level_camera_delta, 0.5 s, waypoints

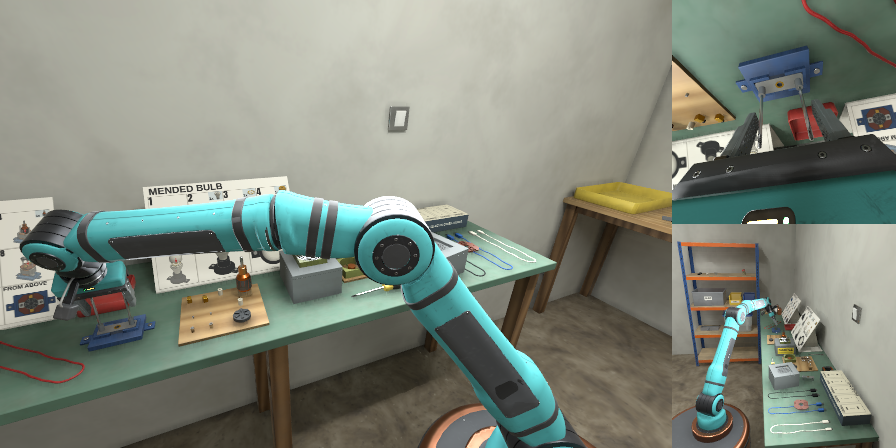R -489 440 561, -16 90 40, -92 2 -39, 74. Camera 521, 1 39 92, 100 -2 0

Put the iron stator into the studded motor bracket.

R501457501500500501500
